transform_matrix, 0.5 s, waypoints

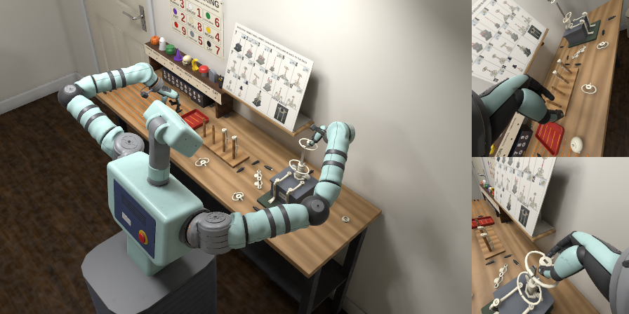R 637 -120 295, -26 47 -84, 89 45 -3, 11, tips 13 24 104, 13 56 105, 5 38 54. L 404 426 249, 0 -1 -100, -82 57 0, 14, tips 13 -21 105, 13 -58 106, 6 -37 62. Base. Camera -436 -876 1409, 50 54 -68, 74 -67 1
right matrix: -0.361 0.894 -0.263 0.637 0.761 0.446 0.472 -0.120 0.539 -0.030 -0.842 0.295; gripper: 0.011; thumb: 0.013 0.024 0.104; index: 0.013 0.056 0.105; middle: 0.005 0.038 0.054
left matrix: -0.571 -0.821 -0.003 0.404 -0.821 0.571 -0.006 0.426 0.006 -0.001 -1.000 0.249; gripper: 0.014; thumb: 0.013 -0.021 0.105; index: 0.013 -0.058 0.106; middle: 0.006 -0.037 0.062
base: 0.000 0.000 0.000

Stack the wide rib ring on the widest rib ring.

right matrix: -0.379 0.886 -0.268 0.638 0.754 0.464 0.465 -0.116 0.537 -0.025 -0.843 0.290; gripper: 0.000; thumb: 0.013 0.029 0.103; index: 0.014 0.051 0.103
left matrix: -0.571 -0.821 -0.002 0.404 -0.821 0.571 -0.005 0.425 0.005 -0.001 -1.000 0.250; middle: 0.006 -0.037 0.063
